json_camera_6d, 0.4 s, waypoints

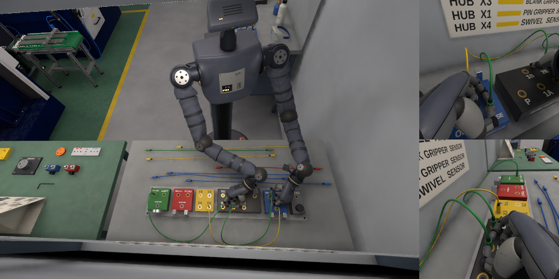R 118 344 934, -5 94 34, -99 -9 9, 4, tips 19 33 107, 18 59 108, 7 45 62, -10 43 55, -22 42 51. L 308 292 954, -55 36 75, 13 -85 51, 4, tips 19 -34 107, 18 -59 109, 6 -45 63, -10 -43 56, -22 -42 51. Base. Camera 1053, -8 -49 -87
{"right": {"position": [0.118, 0.344, 0.934], "rotation": [-0.118, 0.336, -0.935, -0.992, -0.086, 0.094], "gripper": 0.004, "thumb": [0.019, 0.033, 0.107], "index": [0.018, 0.059, 0.108], "middle": [0.007, 0.045, 0.062], "ring": [-0.010, 0.043, 0.055], "little": [-0.022, 0.042, 0.051]}, "left": {"position": [0.308, 0.292, 0.954], "rotation": [-0.826, -0.375, -0.421, 0.129, -0.853, 0.506], "gripper": 0.004, "thumb": [0.019, -0.034, 0.107], "index": [0.018, -0.059, 0.109], "middle": [0.006, -0.045, 0.063], "ring": [-0.010, -0.043, 0.056], "little": [-0.022, -0.042, 0.051]}, "base": [0.000, 0.000, 0.000]}

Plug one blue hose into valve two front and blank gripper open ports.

{"right": {"position": [0.119, 0.327, 0.927], "rotation": [-0.115, 0.338, -0.934, -0.992, -0.083, 0.092], "gripper": 0.011, "thumb": [0.019, 0.028, 0.107], "index": [0.017, 0.065, 0.108], "middle": [0.007, 0.043, 0.069], "ring": [-0.010, 0.040, 0.060], "little": [-0.021, 0.039, 0.056]}, "left": {"position": [0.318, 0.285, 0.940], "rotation": [-0.826, -0.374, -0.422, 0.129, -0.854, 0.504], "gripper": 0.011, "thumb": [0.018, -0.029, 0.107], "index": [0.017, -0.065, 0.108], "middle": [0.006, -0.044, 0.068], "ring": [-0.010, -0.041, 0.061], "little": [-0.021, -0.040, 0.055]}, "base": [0.000, 0.000, 0.000]}
